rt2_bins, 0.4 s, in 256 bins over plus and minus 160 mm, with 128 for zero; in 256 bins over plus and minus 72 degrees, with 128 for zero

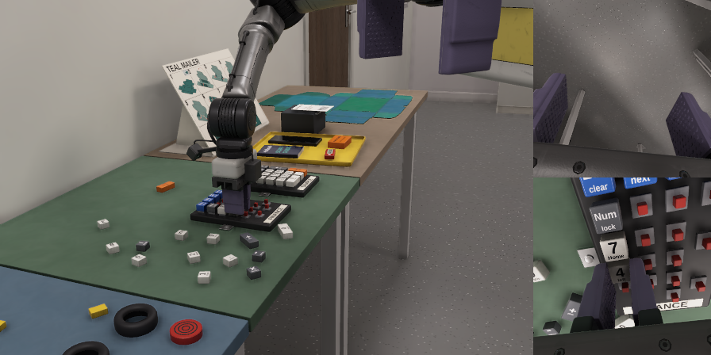R 361 -393 799, 0 0 -100, -71 -70 0, 17. L 402 200 1154, 0 0 -100, 0 -100 0, 94. Camera 677 563 1207, -35 -88 -33, -92 38 -4

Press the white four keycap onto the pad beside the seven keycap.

0 128 128 128 128 128 128 168 128 128 128 128 128 128 0
